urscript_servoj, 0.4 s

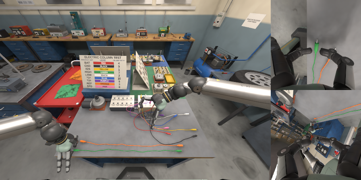R joints 92 57 -103 119 -33 29 -67, 428 -38 239, -17 81 -56, -70 -49 -51, 22, tips 0 -21 129, 23 103 129, 0 19 131, -23 103 129. L joints 90 83 -121 128 -68 -15 -47, 282 386 24, -10 -1 -99, 99 1 -10, 18, tips 0 19 129, 23 -101 130, 0 -17 130, -23 -101 130. Torso joints 859. Base. Head 0 44. Camera 136 1 689, 72 0 -70, 0 -100 0
servoj([1.6043, 0.9962, -1.7917, 2.0799, -0.5740, 0.5121, -1.1663]) # right
rq_move(210) # right
set_thumb([0.000, -0.021, 0.129]) # right
set_index([0.023, 0.103, 0.129]) # right
set_middle([0.000, 0.019, 0.131]) # right
set_ring([-0.023, 0.103, 0.129]) # right
servoj([1.5640, 1.4472, -2.1204, 2.2337, -1.1839, -0.2554, -0.8288]) # left
rq_move(219) # left
set_thumb([0.000, 0.019, 0.129]) # left
set_index([0.023, -0.101, 0.130]) # left
set_middle([0.000, -0.017, 0.130]) # left
set_ring([-0.023, -0.101, 0.130]) # left
set_torso([0.859])
set_base([0.000, 0.000, 0.0000])
set_head([-0.0010, 0.7682])

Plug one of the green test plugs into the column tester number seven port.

servoj([1.6042, 0.9959, -1.7919, 2.0789, -0.5743, 0.5125, -1.1661]) # right
rq_move(211) # right
set_thumb([0.000, -0.022, 0.129]) # right
set_ring([-0.023, 0.102, 0.130]) # right
servoj([1.5160, 1.4314, -2.1398, 2.1932, -1.1143, -0.2838, -0.8858]) # left
set_index([0.023, -0.103, 0.129]) # left
set_middle([0.000, -0.017, 0.131]) # left
set_ring([-0.023, -0.103, 0.129]) # left
set_base([0.000, 0.000, 0.0001])
set_head([-0.0029, 0.7686])
